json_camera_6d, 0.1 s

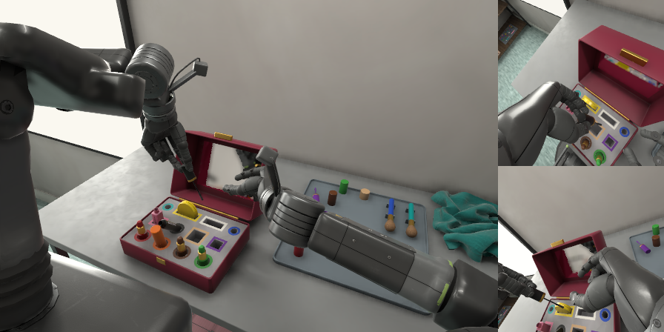R -31 36 654, -79 9 61, 52 -45 73, 17, tips 15 24 124, 15 69 125, 6 44 73, -10 41 66, -22 39 59. L -139 -2 662, 39 87 32, 57 5 -82, 12, tips 15 -32 124, 23 -59 125, 6 -60 125, -10 -43 56, -22 -42 51. Base. Camera 559, 0 -85 -53
{"right": {"position": [-0.031, 0.036, 0.654], "rotation": [-0.342, -0.887, -0.311, 0.516, -0.454, 0.727], "gripper": 0.017, "thumb": [0.015, 0.024, 0.124], "index": [0.015, 0.069, 0.125], "middle": [0.006, 0.044, 0.073], "ring": [-0.010, 0.041, 0.066], "little": [-0.022, 0.039, 0.059]}, "left": {"position": [-0.139, -0.002, 0.662], "rotation": [0.722, -0.499, 0.480, 0.575, 0.046, -0.817], "gripper": 0.012, "thumb": [0.015, -0.032, 0.124], "index": [0.023, -0.059, 0.125], "middle": [0.006, -0.060, 0.125], "ring": [-0.010, -0.043, 0.056], "little": [-0.022, -0.042, 0.051]}, "base": [0.000, 0.000, 0.000]}

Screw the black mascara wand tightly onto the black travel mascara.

{"right": {"position": [-0.032, 0.036, 0.654], "rotation": [-0.342, -0.887, -0.311, 0.516, -0.454, 0.726], "gripper": 0.017, "thumb": [0.015, 0.024, 0.124], "index": [0.015, 0.069, 0.125], "middle": [0.006, 0.044, 0.074], "ring": [-0.010, 0.041, 0.066], "little": [-0.021, 0.039, 0.059]}, "left": {"position": [-0.180, 0.002, 0.662], "rotation": [0.803, -0.427, 0.416, 0.527, 0.183, -0.830], "gripper": 0.000, "thumb": [0.015, -0.042, 0.121], "index": [0.022, -0.054, 0.124], "middle": [0.006, -0.055, 0.123], "ring": [-0.011, -0.043, 0.056], "little": [-0.021, -0.041, 0.052]}, "base": [0.000, 0.000, 0.000]}
